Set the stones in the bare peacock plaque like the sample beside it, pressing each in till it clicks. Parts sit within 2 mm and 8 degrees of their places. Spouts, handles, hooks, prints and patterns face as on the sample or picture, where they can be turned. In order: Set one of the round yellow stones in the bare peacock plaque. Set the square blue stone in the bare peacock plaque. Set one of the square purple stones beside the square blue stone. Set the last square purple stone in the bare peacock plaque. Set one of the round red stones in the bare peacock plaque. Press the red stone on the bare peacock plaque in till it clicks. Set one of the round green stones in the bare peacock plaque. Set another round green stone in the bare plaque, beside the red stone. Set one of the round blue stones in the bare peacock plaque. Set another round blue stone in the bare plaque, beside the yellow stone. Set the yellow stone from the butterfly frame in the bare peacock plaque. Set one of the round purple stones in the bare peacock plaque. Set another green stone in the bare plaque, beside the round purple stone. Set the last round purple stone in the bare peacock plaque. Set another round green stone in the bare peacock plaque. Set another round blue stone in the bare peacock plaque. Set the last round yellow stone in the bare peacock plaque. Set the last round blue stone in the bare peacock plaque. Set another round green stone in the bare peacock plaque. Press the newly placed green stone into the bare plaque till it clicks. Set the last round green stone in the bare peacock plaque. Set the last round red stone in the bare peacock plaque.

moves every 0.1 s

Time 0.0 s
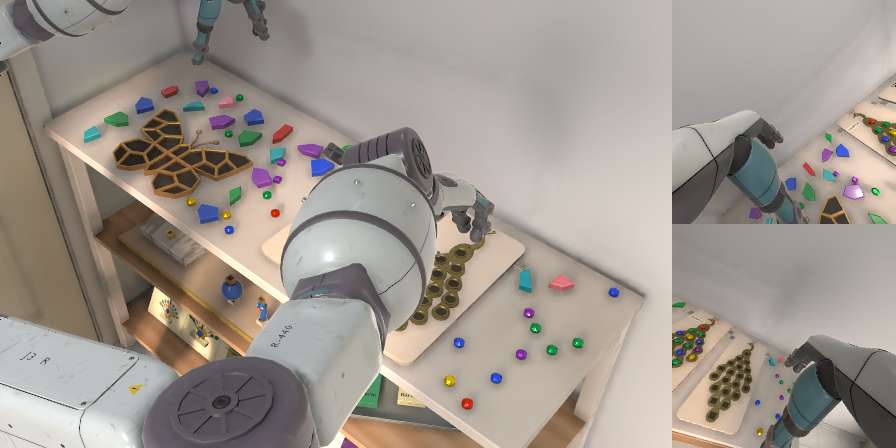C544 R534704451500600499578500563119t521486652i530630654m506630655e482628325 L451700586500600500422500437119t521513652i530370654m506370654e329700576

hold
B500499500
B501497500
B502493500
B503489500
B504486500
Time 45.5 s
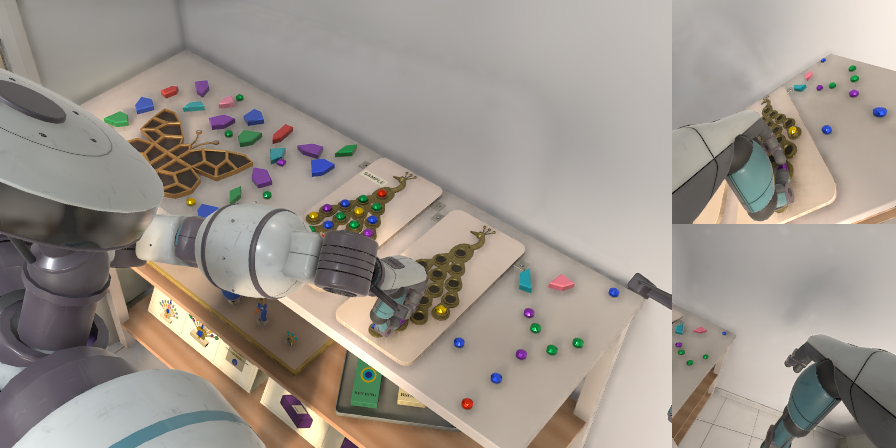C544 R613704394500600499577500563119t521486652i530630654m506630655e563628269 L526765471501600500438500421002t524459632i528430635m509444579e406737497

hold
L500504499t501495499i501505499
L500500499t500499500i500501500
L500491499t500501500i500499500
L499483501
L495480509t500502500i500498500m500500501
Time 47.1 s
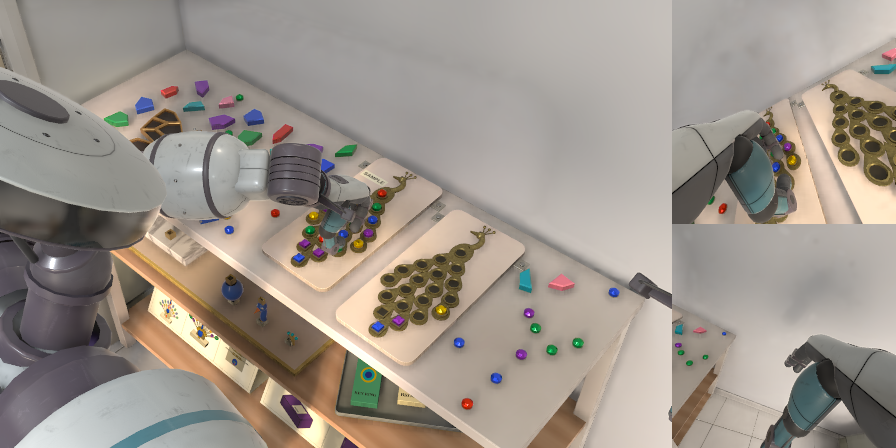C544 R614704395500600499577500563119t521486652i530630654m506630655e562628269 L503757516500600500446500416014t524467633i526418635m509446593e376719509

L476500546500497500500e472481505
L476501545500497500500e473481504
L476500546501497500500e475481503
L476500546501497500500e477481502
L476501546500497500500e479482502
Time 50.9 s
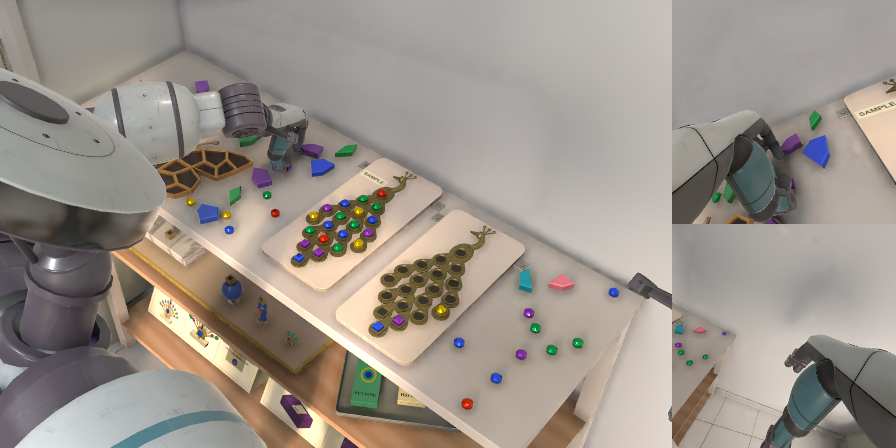C544 R614704395500600499577500563119t521486652i530630654m506630655e563628269 L476765581505599511461512409013t524466633i526418635m509446593e355705511

L506502490
L505502492t500502501e503500501
L504502495
L502499498
L500497499
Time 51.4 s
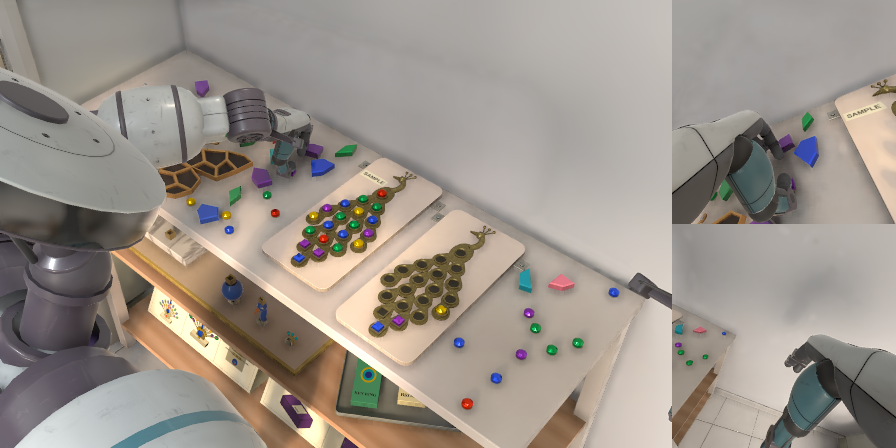C544 R614704395500600499577500563119t521486652i530630654m506630655e563628269 L478765578505599511461512409014t524466633i526418635m509446593e356705511

L499495498499500500500
L498494495498500501500
L496496490495500502500t500499499
L494498486493500503500
L494499488494500503500
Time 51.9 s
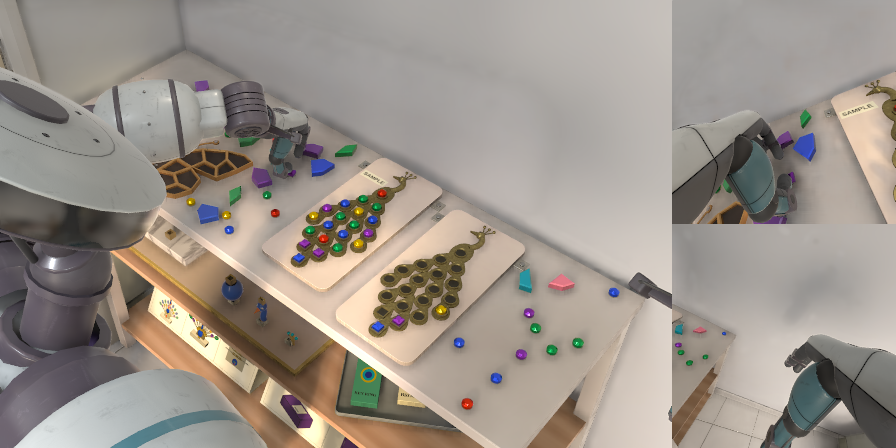C544 R614704395500600499577500563119t521486652i530630654m506630655e562628269 L477763573502600504461505408014t524467633i526418635m509446593e354703511

L496500492495500502500
L498501496
hold
L500500499
hold
hold
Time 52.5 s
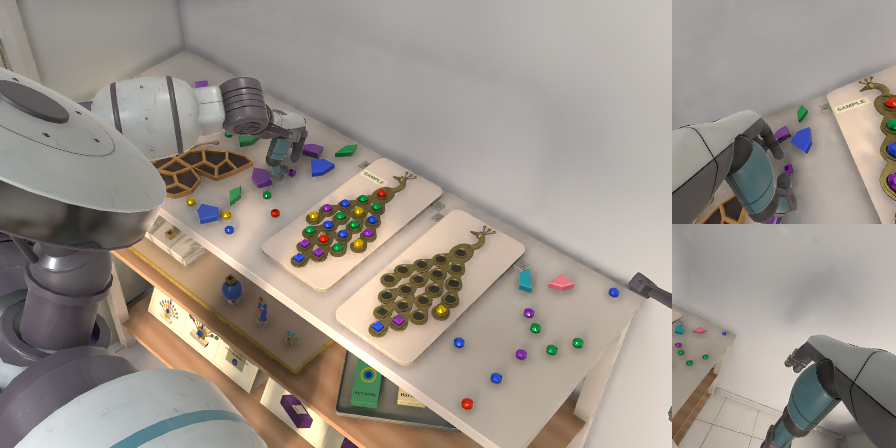C544 R614704395500600499577500563119t521486652i530630654m506630655e562628269 L475763571500600500461500408014t524466633i526418635m509446593e354702511

hold
L501503502t500497500i500503500
L502506503t500495500i501505500
L503508502
L502508501i501505500
L501507501i500505500
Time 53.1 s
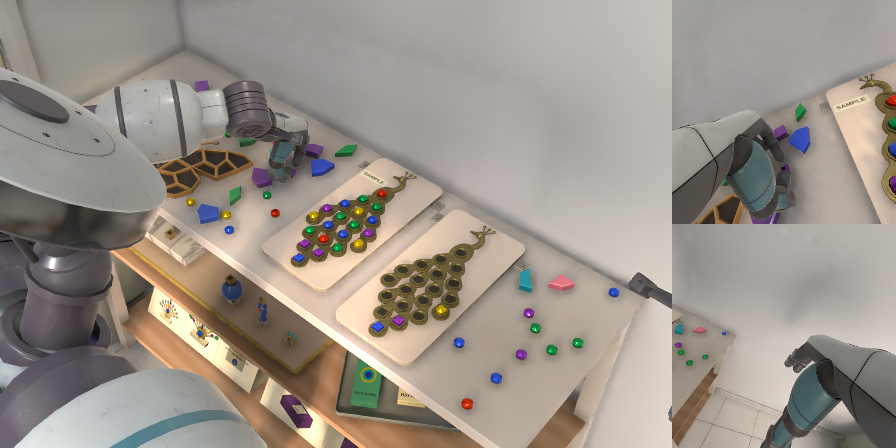C544 R614704395500600499577500563119t521486652i530630654m506630655e562628269 L476766572500600500461500408007t524462633i527423635m509446593e355704511

L500504501t500499500i500505500
L500502500t500498500i501505500
L500502500t500497500i501505500
L500501500t500496500i501505500
Lt500496500i500505500
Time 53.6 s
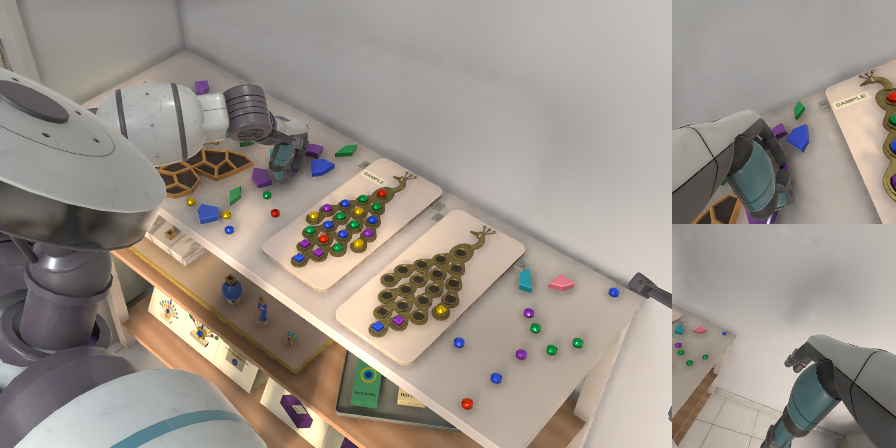C544 R614704395500600499577500563119t521486652i530630654m506630655e562628269 L476768572500600500461500408001t524459633i528430636m509446593e356705511

Lt500499499i500501499
Lt500497498i500503498m500500498
L500500500t501495497i501505496m500501496
L500497500
L500492500t501493498i501506497m500500496
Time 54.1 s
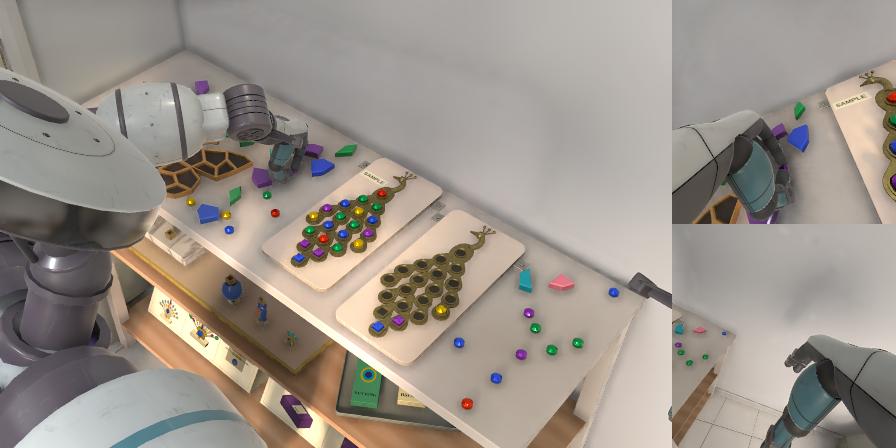C544 R614704395500600499577500563119t521486652i530630654m506630655e562628269 L476767572500600500461500408001t524460633i527430635m509447589e355705511

L501484499t501493497m500500496
L502479496m500500496
L505480487500501500500m500500496
L510484477500502500500e501495503
L515490466500503501500m500500496
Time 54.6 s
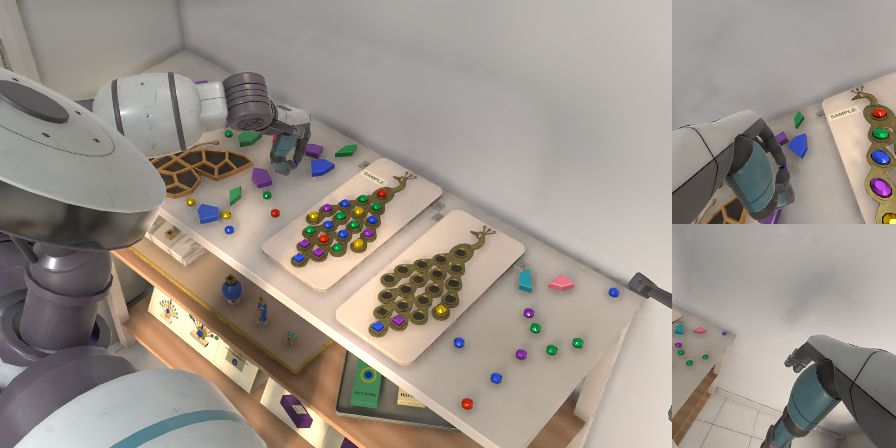C544 R614704395500600499577500563119t521486652i530630654m506630655e563628269 L479758566501600501459501409001t524459634i527430636m509446583e355702512

L520495457499504501500
L522499451499504500500
L522500451500504500500m500499498
L522501450500504500500e516514498
L523500450499504500500e518514499
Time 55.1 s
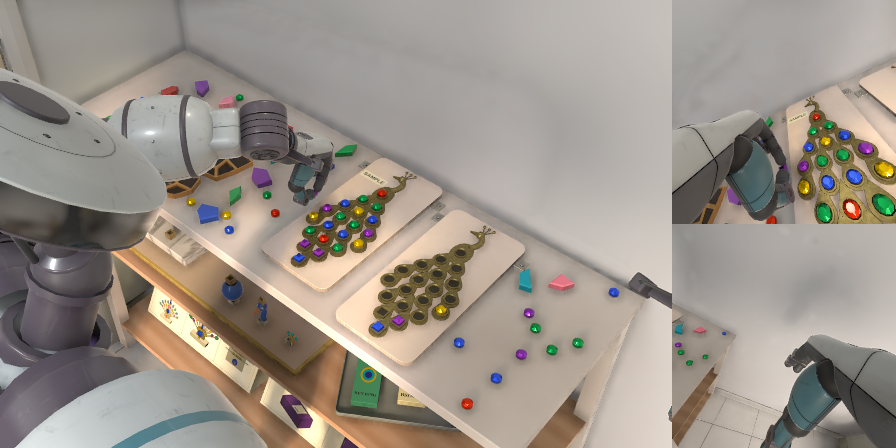C544 R614704395500600499577501563119t521486652i530630654m506630655e563628269 L490757541500600501453501412001t524459634i527430636m509446580e361708511

L523500450499504500500m500498499e521516498
L522501449499504501500
L522499450500504500500
L523500450500505500500
L523500450500505500500e530519495
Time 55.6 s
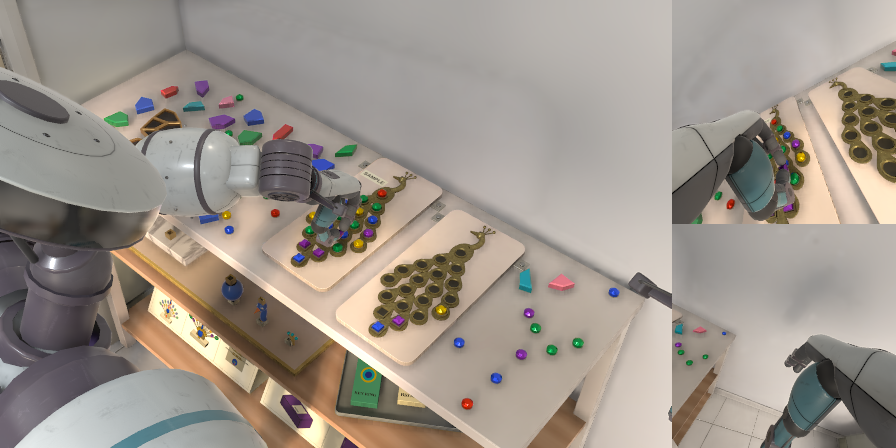C544 R614704395500600499577501563119t521486652i530630654m506630655e563628269 L502757513500600500446501416002t524459634i527430636m509444579e373719509

L523500450500504500500e532518494
L522500450499504501500e534519492
L522501451499504501500e534520490
L520504455500504500500e531519489
L517506461500503500500e527516489
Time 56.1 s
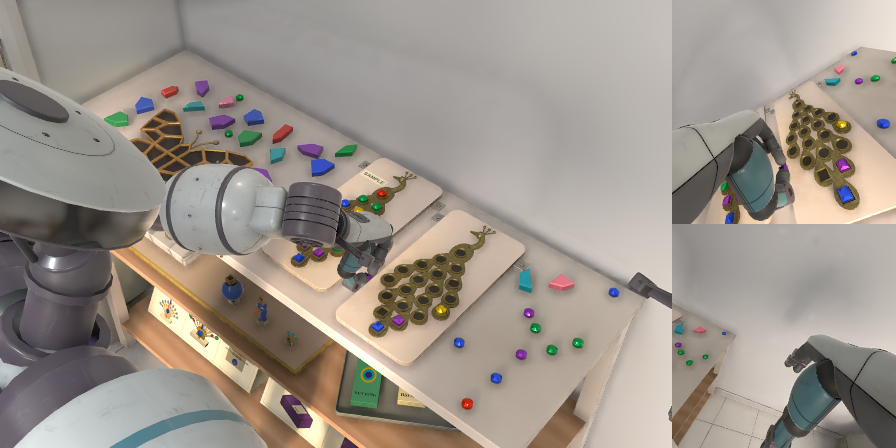C544 R614705395500600499577501563119t521486652i530630654m506630655e563628269 L513758487500600500440500420002t524459634i527430636m509444579e391729504

L512506473499502500500
L507504484499502500500
L503503493
L501501498
hold
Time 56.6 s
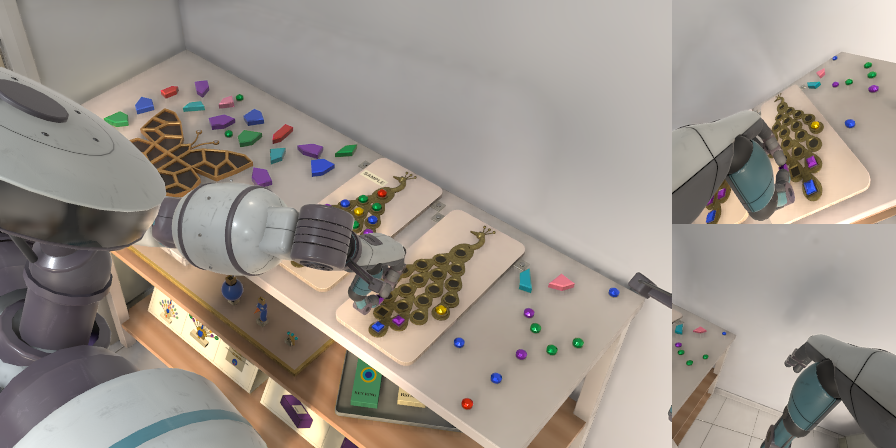C544 R614704395500600499577500563119t521486652i530630654m506630655e563628269 L517759478500600500438500422002t524459634i527430636m509444579e397733501

hold
L502501498t501491496i502508496
L505503496i502509496
L505505496t501490496
L504506497i501509495
L502506498
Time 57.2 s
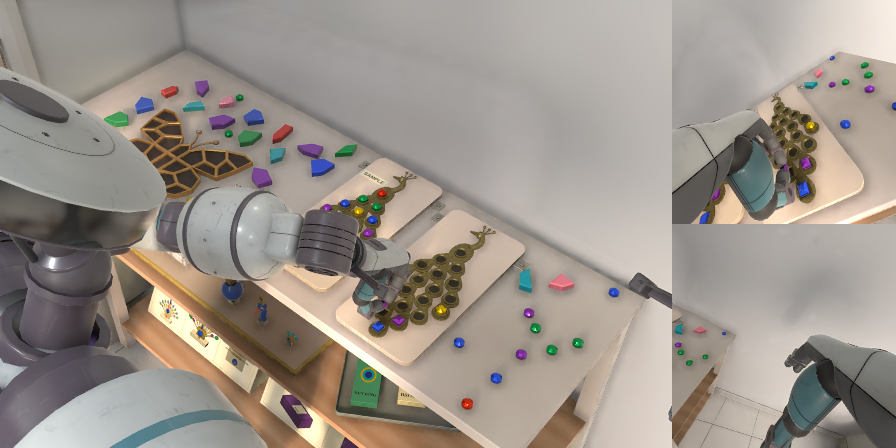C544 R614705395500600499577500563119t521486652i530630654m506630655e563628269 L519761477500600499438499422001t524459634i528430636m509444579e398734500

L501506500
L500506500
L500506500
L500506500
L500506500
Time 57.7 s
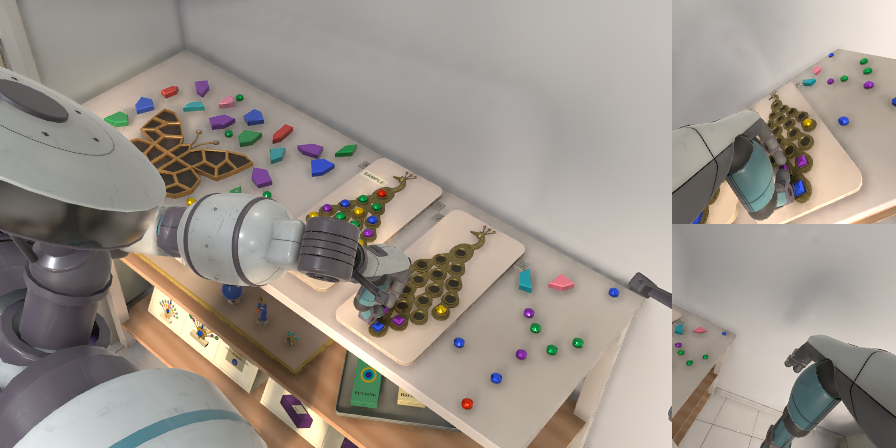C544 R614704395500600499577500563119t521486652i530630654m506630655e563628269 L519764477500600500438500422001t524459634i527430636m509444579e398735499

L499507500
L499509500
L500509499
L500509499
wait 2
L499505499t501493498i501507497
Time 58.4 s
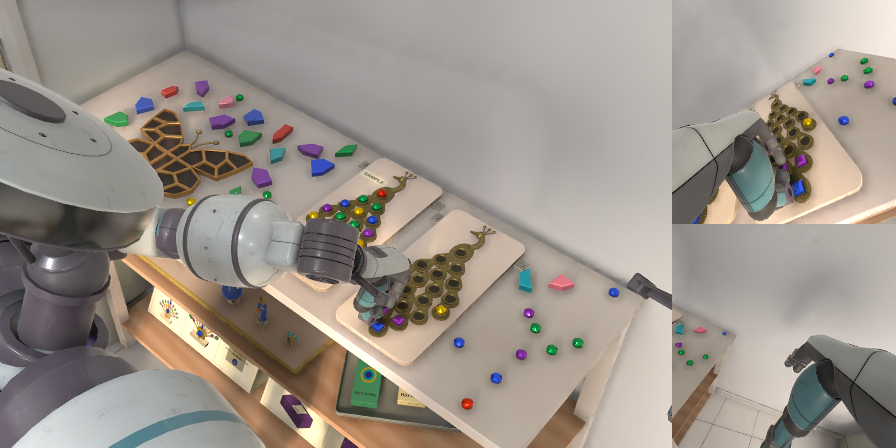C544 R613704394500600499577500563119t521486652i530630654m506630655e563628269 L519765477501600500438500422002t524459633i527430635m509444579e397735499

L499500499t500498499i500503499
L500492499t500501500i500500499e504496504
L501484498i500499500e508494505
L505481491501498500500t500502500e516498501
L511486482501497500500t500505500i499493500m500501506
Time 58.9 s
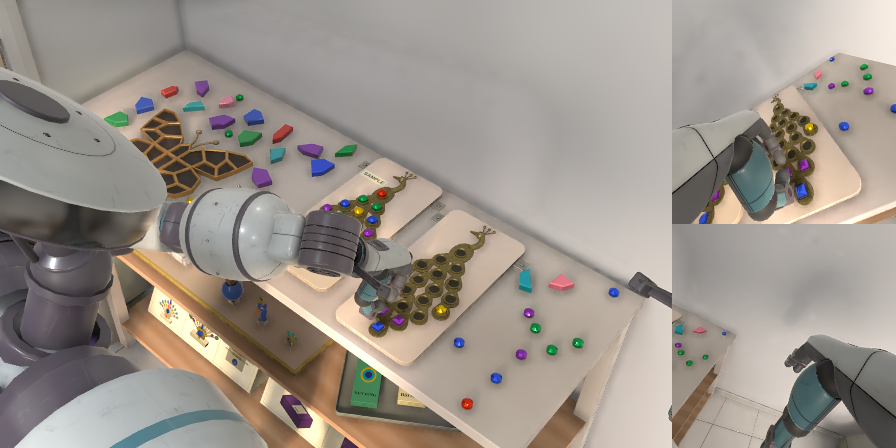C544 R614704395500600499577500563119t521486652i530630654m506630655e562628269 L520760475500600500439500421003t524460633i527429635m509444579e401734500

L520493471500496500500t501508501i499490500m500502509
L526498463500495500500t501508500i499490500m500502509
L529501458500494500500t500504500m500500507e550515475
L529501457500494501500t500501500m500500505e551511474
L529499457501494500500t500499500m500500504e550510471
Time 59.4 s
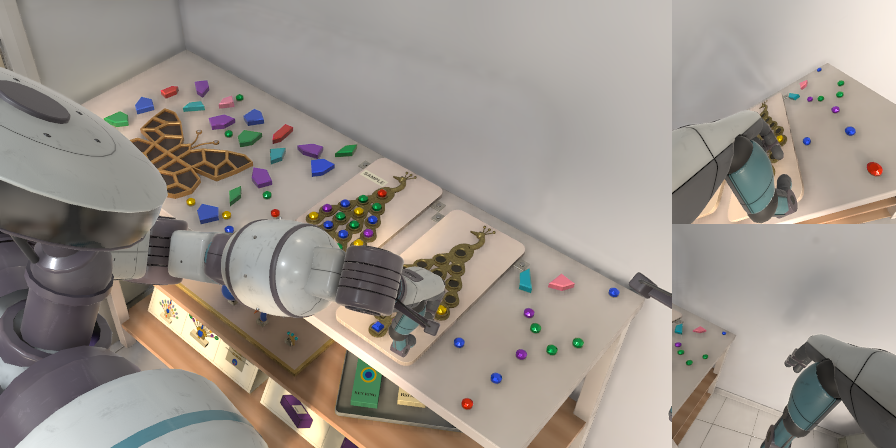C544 R614704395500600499577501563119t521486652i530630654m506630655e563628269 L533758455500600500446500416015t524467633i526418635m509446590e424741488

L528499457501494500500e547506471
L524501463500495500500e544488491
L521501470500496500500e543464514
L517503475500497500500e541456519
L515506478499497500500e533467508
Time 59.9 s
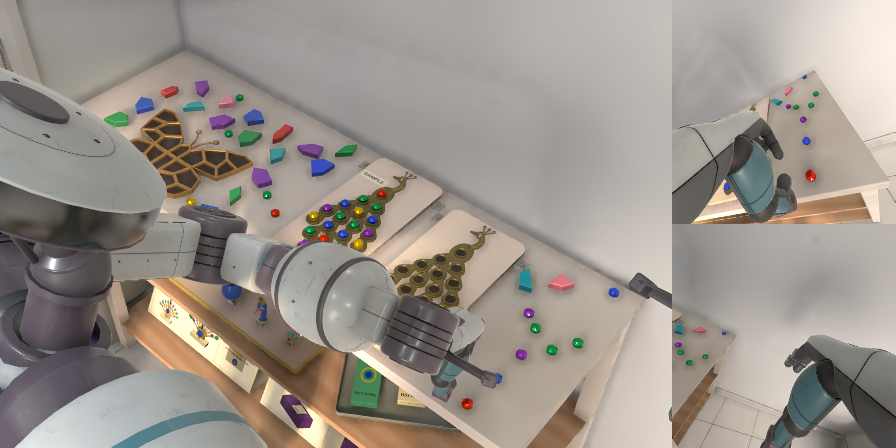C544 R614704395500600499577500563119t521486652i530630654m506630655e562628269 L546759436500600501454501411014t524467633i526417635m509446592e449731485

L513512480499497500500e522489494
L509512487e511502491
L503510494e502504495
L500505500499500500500
hold
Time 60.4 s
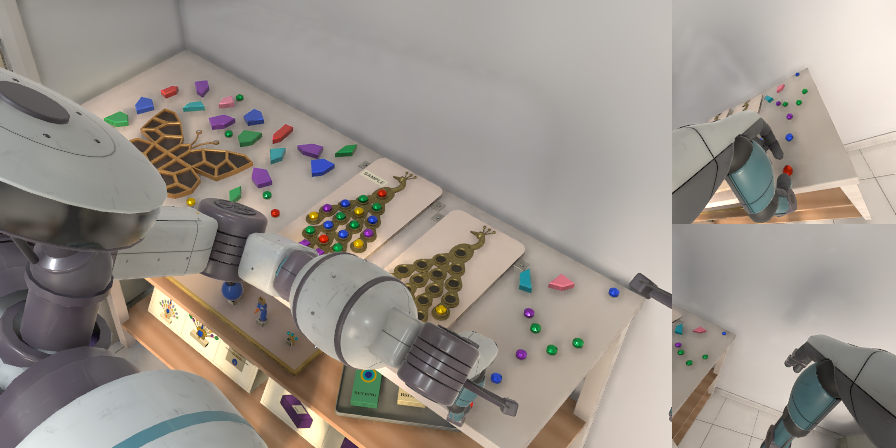C544 R614704395500600499577500563119t521486652i530630654m506630655e562628269 L549764430500600500457500410014t524467633i526417635m509446592e455729483

hold
hold
L501503500t500499500i500502500
L501506501t500495500i500505500
L501508501
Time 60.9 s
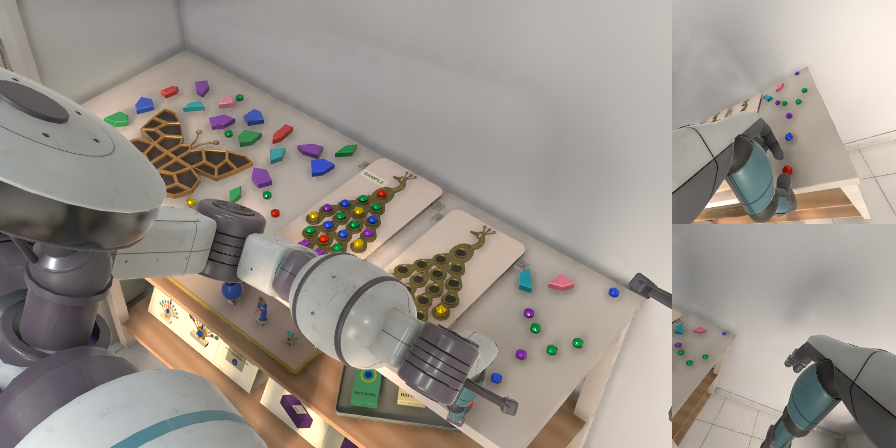C544 R614704395500600499577500563119t521486652i530630654m506630655e562628269 L549765431500600500457500410012t524465633i526419636m509446592e454729483

L501508501i501505500
L501506500i501505500
L500504500t500499500i501505500
L500503500t500498500i501505500
Lt500497500i500505500
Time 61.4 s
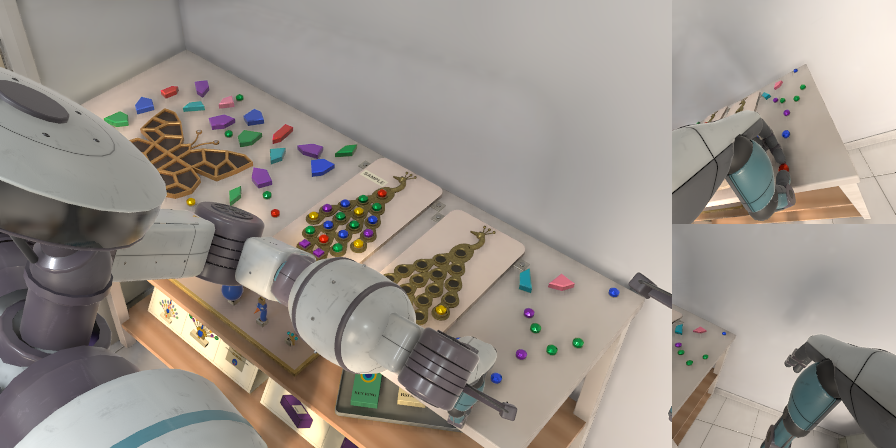C544 R614704395500600499577500563119t521486652i530630654m506630655e562628269 L550768431500600500457500410004t524461633i527427636m509446592e453731482

Lt500496500i500505500
L500500500t500500499i500501499
Lt501497498i501503498m500500499
Lt501495497i501504497m500500496
Lt501494497i501505497
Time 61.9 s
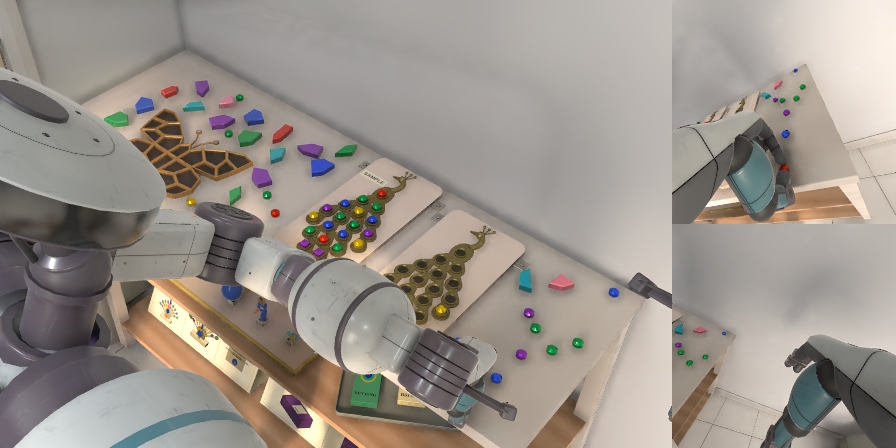C544 R614704395500600499577500563119t521486652i530630654m506630655e563628269 L550768431500600500457500410003t524461633i527429636m509446591e453731482

L500496500t500493497i501506497m500500496
L500492500m500500496
L499484501m500500496
L498479504m500500496e503490507
L494479514500502500500
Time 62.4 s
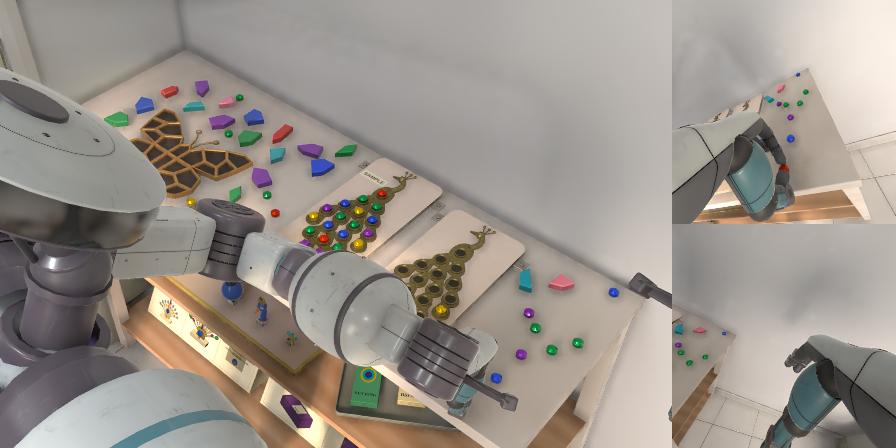C544 R614704395500600499577500563119t521486652i530630654m506630655e562628269 L549762432500600500457500410003t524461633i527429636m509446585e454728484

L489483524500504501500t501494498i501505498m500500496
L483490536500506501500
L478495545500508500500t500496499i500503499m500499497e458486536
L476499549500508500500i500504498m500499500e451484538
L476500550500508500500e447483535
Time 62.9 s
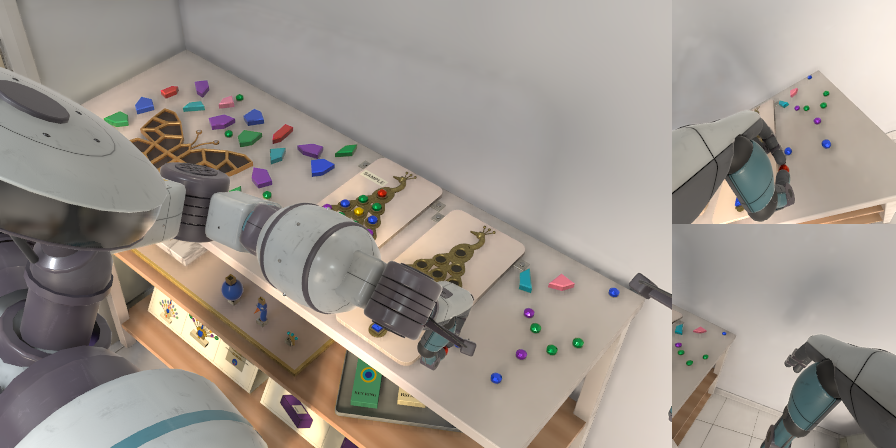C544 R614704395500600499577500563119t521486652i530630654m506630655e563628269 L540757452500600501447500415003t524460634i527429636m509445580e437721500

L476501550499509500500t501495498i501505498e445482531
L476501550499509500500i501505497m500500499e444481528
L477504546500508500500t501494497i501506497e449483522
L481506540500506500500t501493497m500500498e456486516
L487506527499504500500e469490509
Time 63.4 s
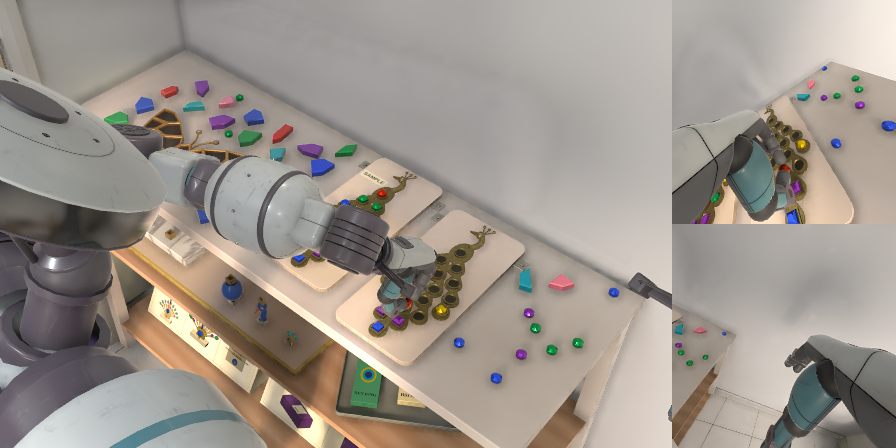C544 R614704395500600499577500563119t521486652i530630654m506630655e562628269 L528758477500600500434500425003t524461634i527429636m509445580e410712514

L492505517500503500500
L496503507m500499499
L499502502t501495498i501504498
Lt501496498i501503498m500500501
Lm500501503
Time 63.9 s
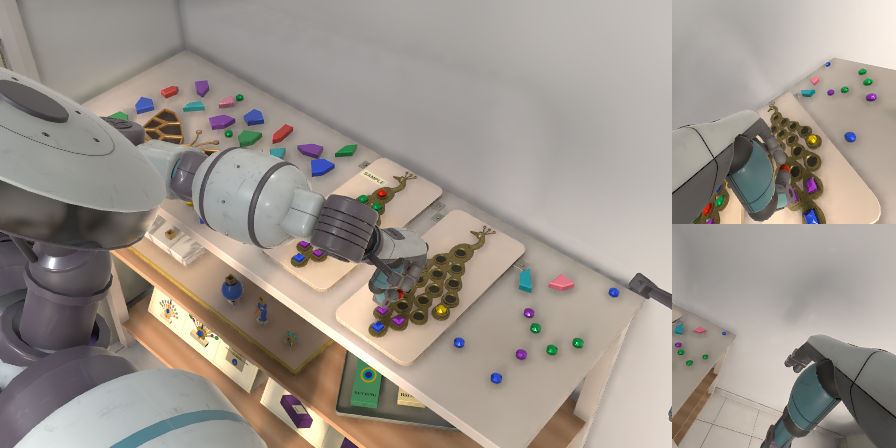C544 R614705395500600499577500563119t521486652i530630654m506630655e562628269 L526760481500600500432500426004t524461634i527429636m509444579e405710515

L500500499i500504498m500501504
L502501497t500495498m500500502
L505502496
L506504496i501504498m500500498
L504506496
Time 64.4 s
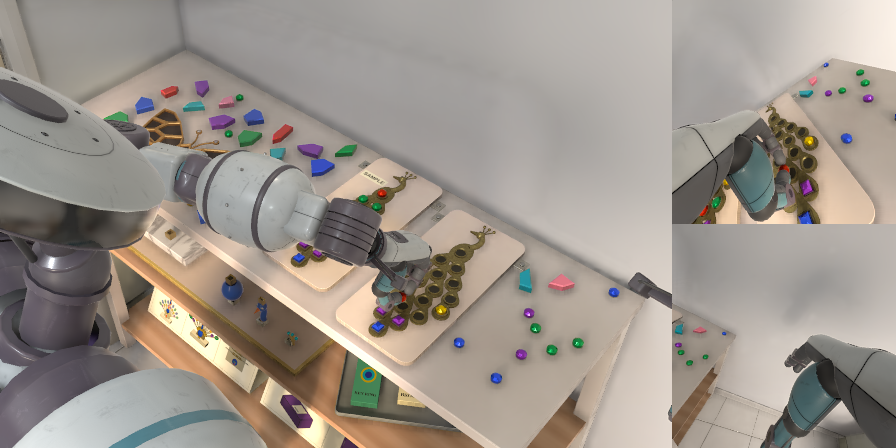C544 R614704395500600499577500563119t521486652i530630654m506630655e563628269 L528761480500600500432500426003t524461634i527429636m509445582e407712514

L502507498
L501506500
L500505500
L500505500
L500506500
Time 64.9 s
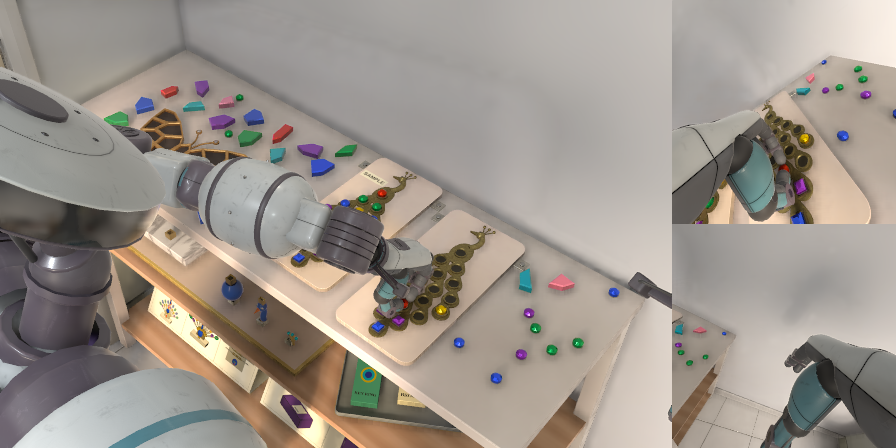C544 R614704395500600499577500563119t521486652i530630654m506630655e563628269 L528764480500600500432500426003t524460634i527429636m509445580e407713513

L500507499t501495498i501505498
L499507499t501494498m500499499
L499509500i501506497
L500509500t501493498i501508497
Lt501492497i501508496
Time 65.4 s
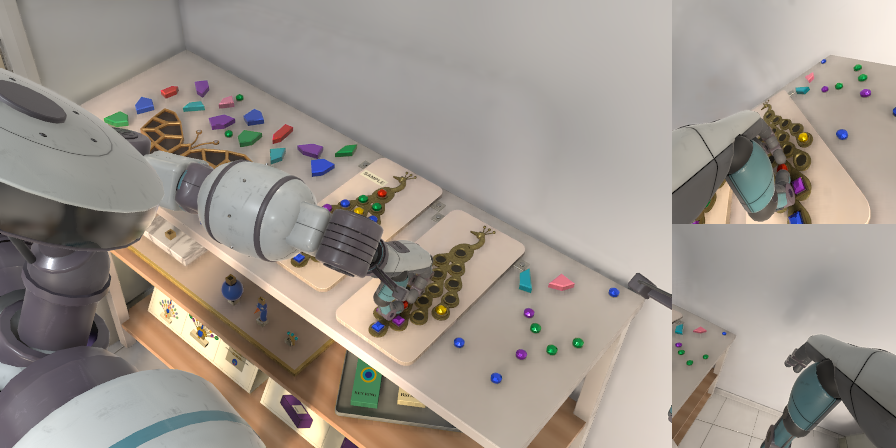C544 R613704394500600499577500563119t521486652i530630654m506630655e563628269 L528765479500600500432500426004t524460633i527428635m509444579e407714513

Lt501491497i501509497
Li501509496m500500499
L499508500
hold
Lt502488496i502511496
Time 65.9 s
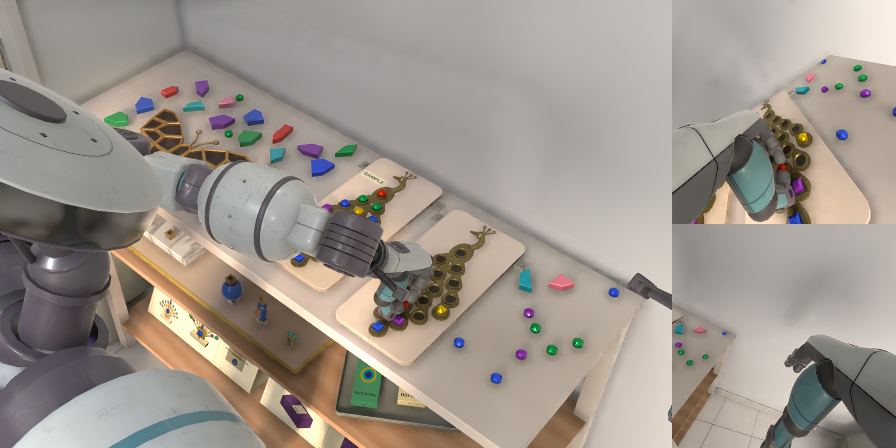C544 R613704394500600499577500563119t521486652i530630654m506630655e563628269 L528765479500600500432501426004t524461633i527428635m509444578e407714513

L499509500t502483493i503515493m500500501
L499510500t502482492i503516492
L499512500
L499514500
Le499502500
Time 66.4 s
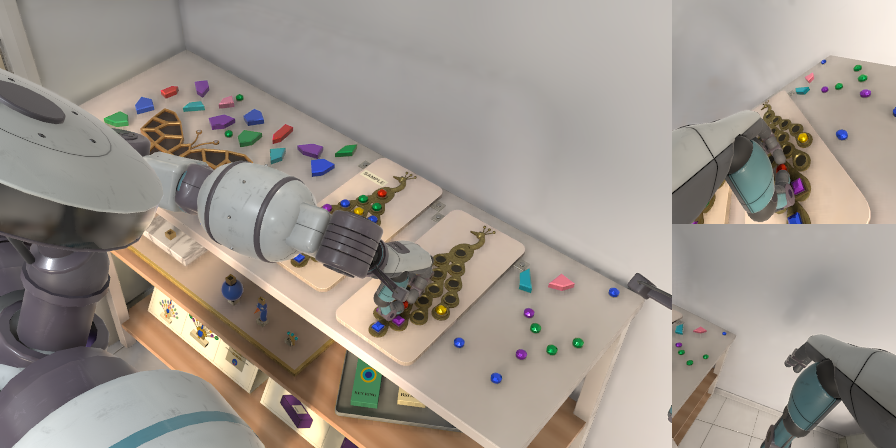C544 R613704394500600499577500563119t521486652i530630654m506630655e563628269 L528765480501600500432501426004t524461633i527428635m509444579e407714513

hold
hold
hold
L499507500t502486495i502513495m500500499
L499501500t501495498i501505498m500500499
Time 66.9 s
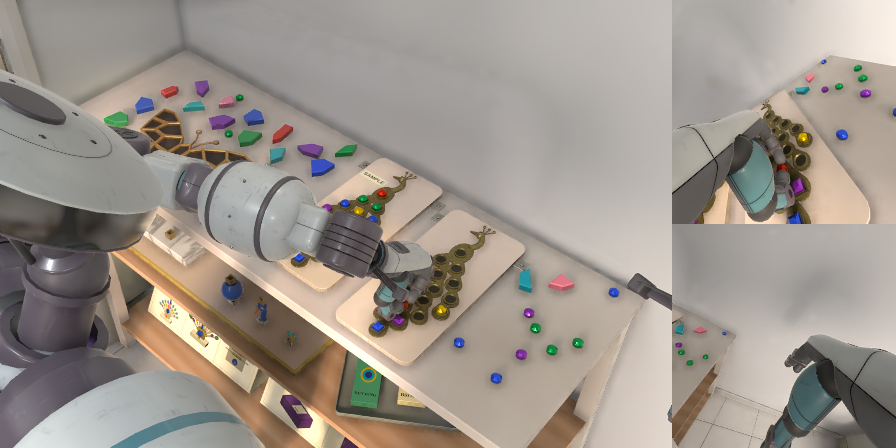C544 R613704394500600499577500563119t521486652i530630654m506630655e563628269 L528765479501600500432501426004t524461633i527428635m509444579e407714513

L499499500t500501500i500500499m500500501
L499498500500500500500i500499499m500500501
L499496500t500502500
L499495500i500499500
L500496500t500504500i500496500m500500501
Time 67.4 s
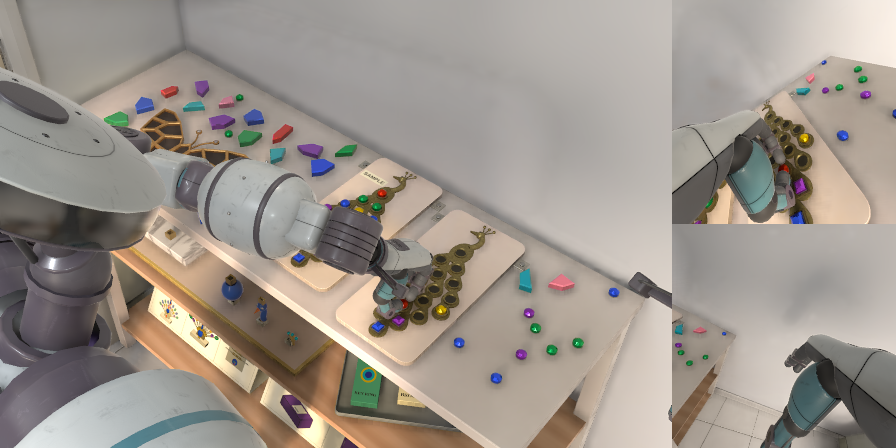C544 R614704395500600499577500563119t521486652i530630654m506630655e562628269 L528764479500600500432500426006t524462633i527427634m509444580e407713513

L501496501t500506500i499491500m500501506
L502496502m500502509
L503495504t500502501i499494501m500502509
L506497507t500499501m500500507
L508500510e504495502
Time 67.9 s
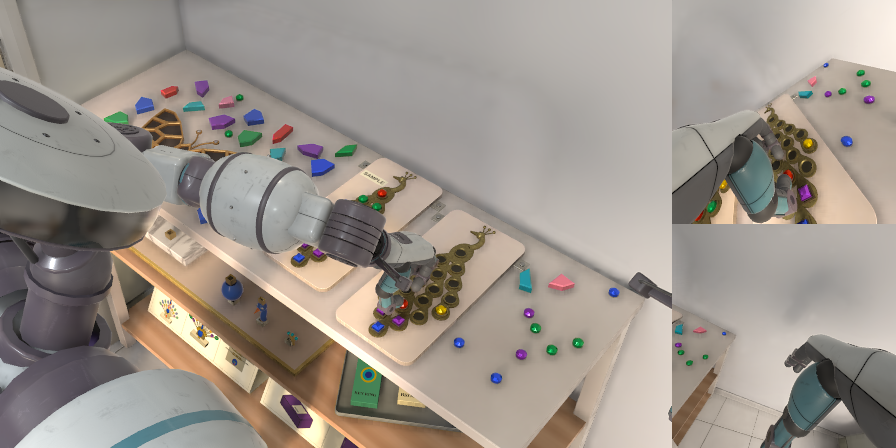C544 R614704395500600499577500563119t521486652i530630654m506630655e562628269 L530761481500600500432500426015t524467634i526418635m509446590e408712514

L506503508m500499503
L503505504
L501508501
L500508500
L500510500t501500500
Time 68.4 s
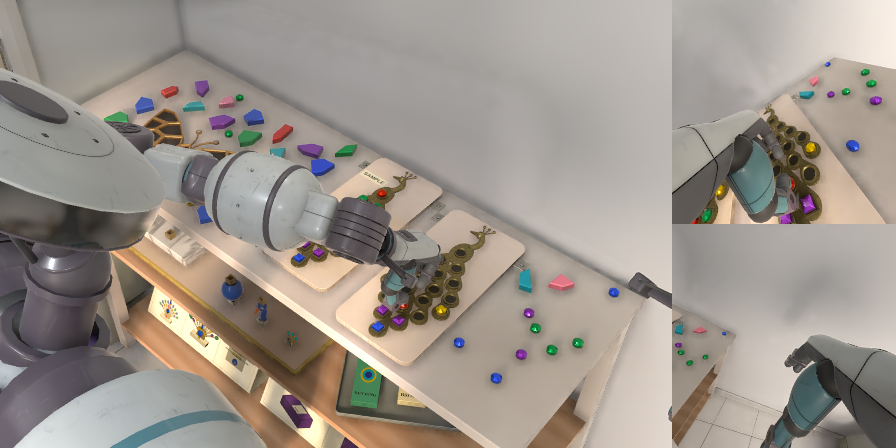C544 R613704394500600499577500563119t521486652i530630654m506630655e562628269 L531763483500600500432500426014t523466633i526418635m509445593e408712514

L500512501
L500515501
L501516502t502501503
L501516502t502502503
hold
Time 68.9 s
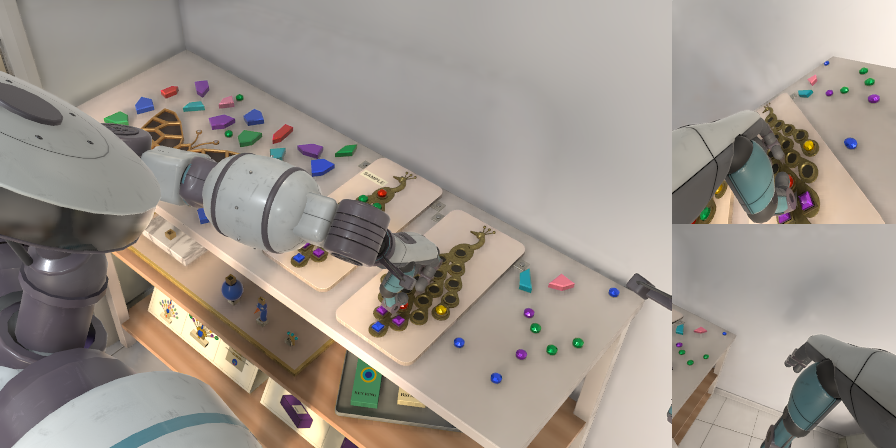C544 R613704394500600499577500563119t521486652i530630654m506630655e562628269 L531764483500600499432499427012t523464630i526418635m509445593e408713513

Lt502503504
hold
Lt503504506
L502512503
L502508502
L501500502t503505507
L502492500e503495502
